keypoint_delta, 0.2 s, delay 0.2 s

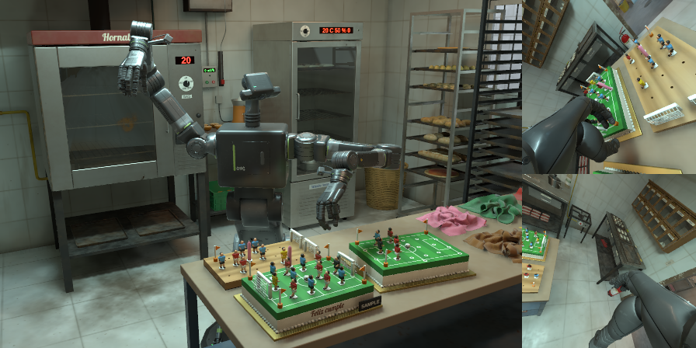R -416 165 1683, 0 100 0, -12 0 -99, 96, tips 15 -12 123, 21 106 124, 4 106 125, -13 107 122, -28 104 102. L 223 595 1523, 16 97 -19, 75 0 66, 26, tips 15 -26 124, 24 -67 125, 6 -67 125, -10 -41 65, -22 -39 59. Base. Camera 756, 0 26 96, 100 1 0

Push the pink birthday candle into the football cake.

R500500500 L386501494491504523506503510t500500500i500500500m500500500r500500500l500500500 B500500500
